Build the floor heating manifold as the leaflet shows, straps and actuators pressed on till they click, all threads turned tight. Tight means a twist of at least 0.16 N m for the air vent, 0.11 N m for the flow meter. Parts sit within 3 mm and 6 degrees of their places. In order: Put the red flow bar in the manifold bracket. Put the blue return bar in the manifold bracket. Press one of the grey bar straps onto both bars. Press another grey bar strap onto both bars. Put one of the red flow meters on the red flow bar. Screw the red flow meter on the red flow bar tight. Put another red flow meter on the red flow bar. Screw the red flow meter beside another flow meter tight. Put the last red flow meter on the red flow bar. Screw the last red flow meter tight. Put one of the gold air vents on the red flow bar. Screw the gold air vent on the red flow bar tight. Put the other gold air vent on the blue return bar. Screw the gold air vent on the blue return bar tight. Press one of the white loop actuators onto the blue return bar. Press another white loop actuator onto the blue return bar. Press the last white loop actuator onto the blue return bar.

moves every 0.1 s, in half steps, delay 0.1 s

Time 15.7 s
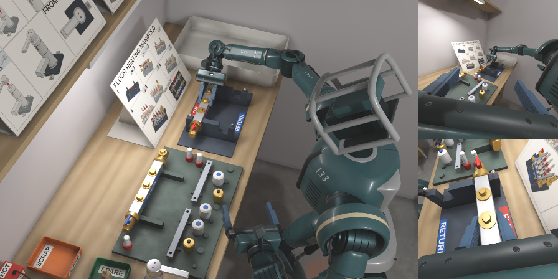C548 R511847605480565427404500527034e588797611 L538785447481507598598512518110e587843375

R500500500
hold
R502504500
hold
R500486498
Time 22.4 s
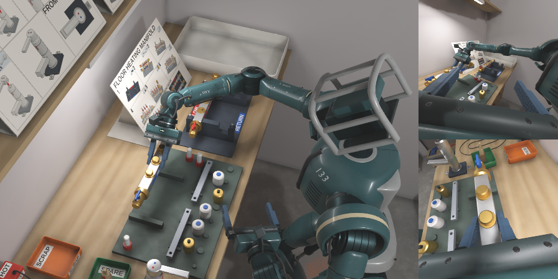C548 R475828519479567429404501529034e556796592 L538785447481507598598512518110e587843375

R562480585
R564486585
R564490585
R564494585
R564498585
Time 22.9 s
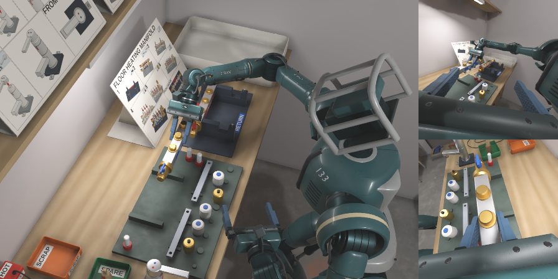C548 R492825542480567428404501528034e577794607 L538785447481507598598512518110e587843375

R564500585500498500500
R563500587
R564500585
R564500585
R564500585
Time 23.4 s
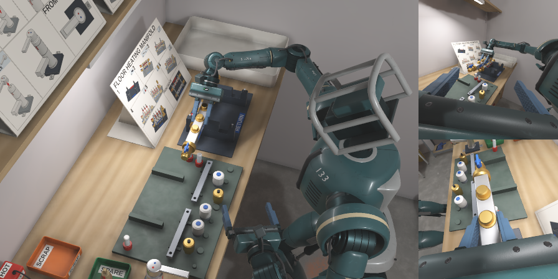C548 R510826565480567428404501527034e597790614 L538785447481507598598512518110e587843375

R563500587
R564500585
R562502583
R560506581500498500500
R551514570
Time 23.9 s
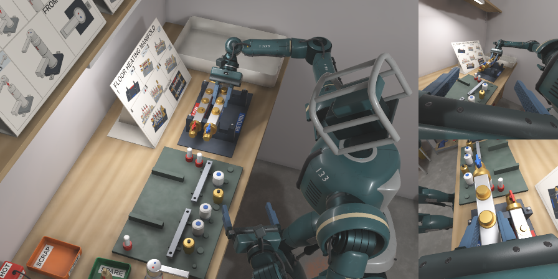C548 R527827588480566428404501527034e613784615 L538785447481507598598512518110e587843375

R542524557
R529530535
R514530520
R505518507
hold
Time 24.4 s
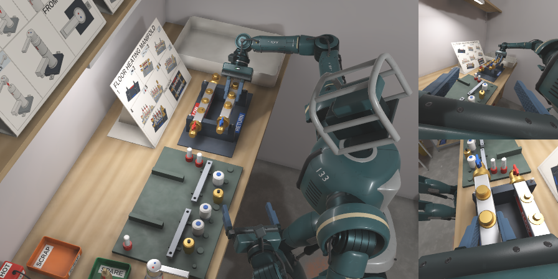C548 R536834599481566428404501526034e616783615 L538785447481507598598512518110e587843375

hold
hold
hold
R500494502498500502500
R500504500
R500524500
